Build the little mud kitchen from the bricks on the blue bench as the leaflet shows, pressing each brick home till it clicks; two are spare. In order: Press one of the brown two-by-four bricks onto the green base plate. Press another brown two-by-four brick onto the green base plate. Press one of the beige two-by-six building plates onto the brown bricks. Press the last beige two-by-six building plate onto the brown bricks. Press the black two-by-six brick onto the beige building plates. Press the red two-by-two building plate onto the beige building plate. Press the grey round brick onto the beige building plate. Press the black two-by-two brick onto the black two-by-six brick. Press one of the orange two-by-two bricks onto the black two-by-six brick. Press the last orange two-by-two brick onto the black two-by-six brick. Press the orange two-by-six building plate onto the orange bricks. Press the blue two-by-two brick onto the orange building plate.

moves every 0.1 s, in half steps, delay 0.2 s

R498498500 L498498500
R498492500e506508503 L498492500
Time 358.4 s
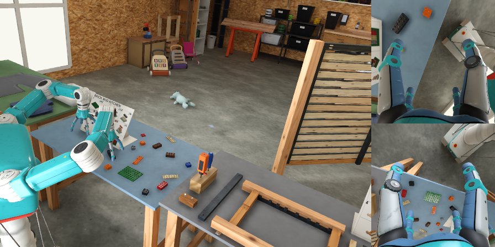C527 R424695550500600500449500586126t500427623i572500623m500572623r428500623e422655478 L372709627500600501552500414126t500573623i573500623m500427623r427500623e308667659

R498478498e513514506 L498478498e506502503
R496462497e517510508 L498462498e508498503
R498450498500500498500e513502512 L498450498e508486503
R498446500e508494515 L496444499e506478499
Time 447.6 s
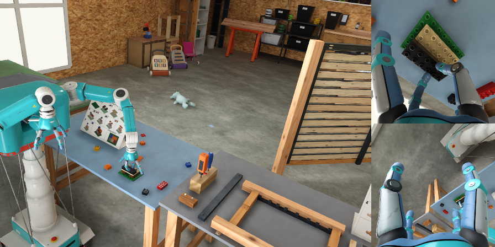C527 R368672527500600500555500584126t500427623i572500623m500572623r428500623e310651496 L443763610500600500556500583018t500516623i589500614m500485624r411500614e418672667

L497520504i494500503r506500504
L497528506i494500503r506500503
L495534505i494500503r505500503
L495540507
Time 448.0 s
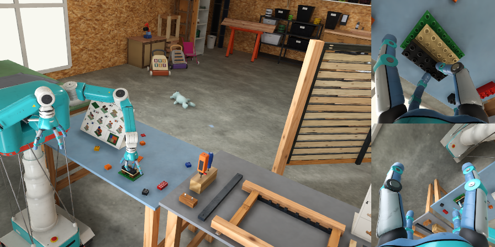C527 R367672527501600500554500584126t500427623i572500623m500572623r428500623e310651496 L443763610501600500556500583018t500516623i582500619m500485623r417500619e418672667

L495544507i496500502r503500502
hold
Lr501500500
hold
hold
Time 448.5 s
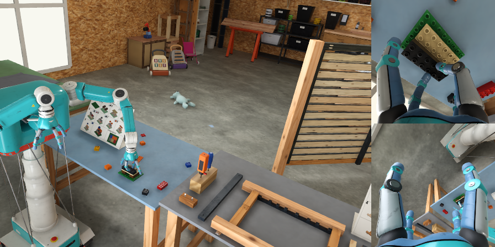C527 R367672527501600500554500584126t500427623i572500623m500572623r428500623e310651496 L443764610502600499556500583018t500516623i576500622m500485623r423500622e418673667

L497530506r501500500
L497518504m500514494
L498508502t500492497i505500498m500510495r496500498
L500500500t500498499i512500494m500503498r487500492
L498498500t500501500i516500491m500498500r485500491
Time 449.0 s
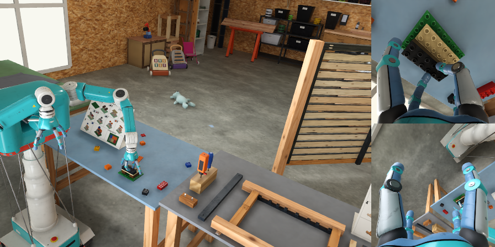C527 R367672527500600500555500584126t500427623i572500623m500572623r428500623e310651496 L443764610501600500556499583018t500516623i576500622m500485623r424500621e418673667

L498494500t500502500m500497500
L498484502i508500494m500497501r491500494
L500472502i506500495r493500495
L500462500i505500496e499472504
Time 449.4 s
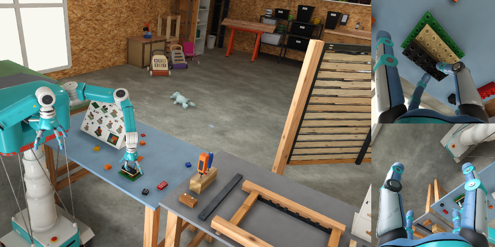C527 R368672527500600500555500584126t500427623i572500623m500572623r428500623e310651496 L443763610500600500556500583021t500517623i591500613m500483623r409500613e418672667

L498460500
L498474502
hold
hold
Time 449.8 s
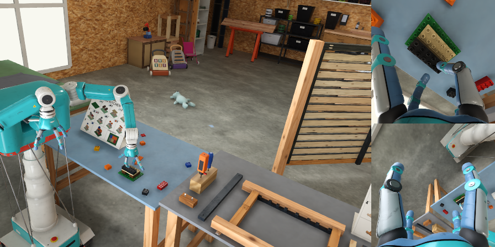C527 R368672527500600500554500584126t500427623i572500623m500572623r428500623e310651496 L444756610500600500556500583023t500518623i596500609m500482623r405500610e418667668

L498498500r498500498
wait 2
L506494517500502500500
L515492536500504500500
L523490557500506500500
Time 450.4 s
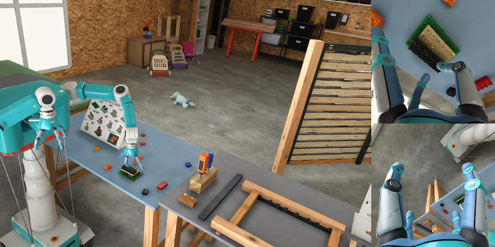C527 R368672527500600500554500584126t500427623i572500623m500572623r428500623e310651496 L443756610500600500556500583023t500518623i596500609m500482623r405500610e418667668

L529488572500508500500
L533486585500510500500
L534486591500510500500
L532488597500510500500
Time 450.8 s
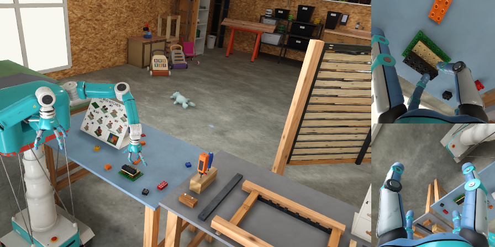C527 R368672527500600500554500584126t500427623i572500623m500572623r428500623e310651496 L448754621500600500560500580023t500518623i596500609m500482623r405500610e418665677

L527490600500510500500
L523492600500512500500
L521494600500512500500
L517496601500510500500
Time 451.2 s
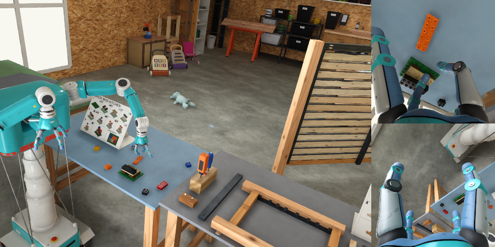C527 R368672527500600500554500584126t500427623i572500623m500572623r428500623e310651496 L455752642500600500566500575023t500518623i596500609m500482623r405500610e416664692

L513496603500510498500
L507496602500510498500
L504496603500510500500e473490551
L500498603500512500500e471490549
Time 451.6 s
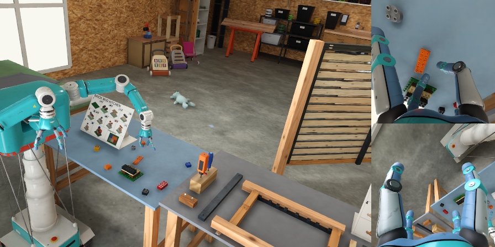C527 R368672527500600500555500584126t500427623i572500623m500572623r428500623e310651496 L459752661500600500571500570023t500518623i596500609m500482623r405500610e411662706

L497500602500512500500e469494548
L490502604500510500500e468492546
L486502603500510500500
L482504603500510500500
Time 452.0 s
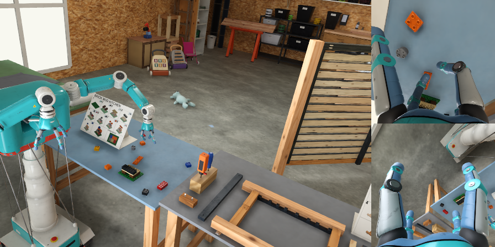C527 R368672527500600500554500584126t500427623i572500623m500572623r428500623e310651496 L459752686500600500578500563023t500518623i596500609m500482623r405500610e405661717

L481504600500510500500
L477506600500510498500
L473508599500512498500
L469510595500510500500
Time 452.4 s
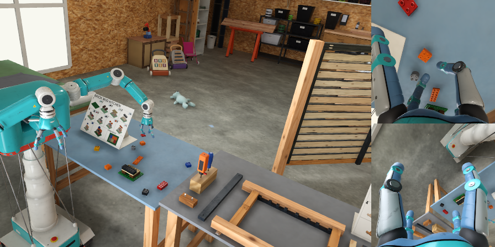C527 R368672527500600500554500584126t500427623i572500623m500572623r428500623e310651496 L455753708500600500582500557023t500518623i596500609m500482623r405500610e397659726

L468512587500510500500
L475516569500508500500
L481522554500506500500
L488528533
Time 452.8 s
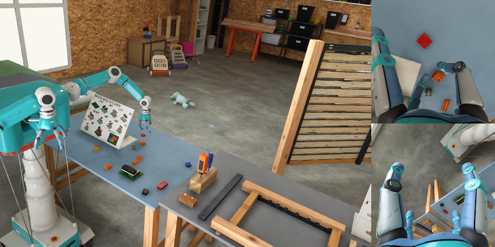C527 R368672527500600500554500584126t500427623i572500623m500572623r428500623e310651496 L449756729500600500587500550023t500518623i596500609m500482623r405500610e391658732

L492528515
L495516505
hold
L500498500
